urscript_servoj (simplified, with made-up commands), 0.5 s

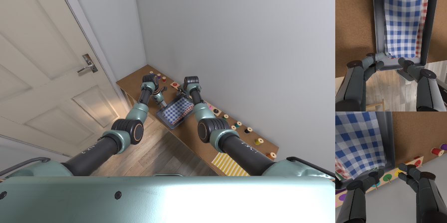R joints 43 -10 46 -7 -62 -29, 730 -119 94, 46 7 -89, 71 58 41, 31, tips 0 -24 146, 12 24 147, -12 24 147. L joints 43 -15 49 4 -92 51, 607 33 94, -4 -26 -96, -76 -62 20, 30, tips 0 24 145, 12 -23 147, -12 -23 147. Torso joints 775. Base. Head 0 56. Camera 126 0 744, 56 0 -83, 0 -100 0
right: servoj([0.7513, -0.1819, 0.8095, -0.1156, -1.0859, -0.5139])
right: rq_move(193)
right: set_thumb([0.000, -0.024, 0.146])
right: set_index([0.012, 0.024, 0.147])
right: set_middle([-0.012, 0.024, 0.147])
left: servoj([0.7453, -0.2634, 0.8543, 0.0744, -1.6075, 0.8901])
left: rq_move(194)
left: set_thumb([0.000, 0.024, 0.145])
left: set_index([0.012, -0.023, 0.147])
left: set_middle([-0.012, -0.023, 0.147])
set_torso([0.775])
set_base([0.000, 0.000, 0.0000])
set_head([-0.0013, 0.9786])

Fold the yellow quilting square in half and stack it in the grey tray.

right: servoj([0.7397, -0.2229, 0.8977, -0.2385, -1.3130, -0.2768])
right: set_index([0.012, 0.024, 0.146])
left: servoj([0.8105, -0.2532, 0.7936, 0.0087, -1.6547, 0.6387])
left: set_middle([-0.012, -0.024, 0.146])
set_base([0.000, 0.000, 0.0003])
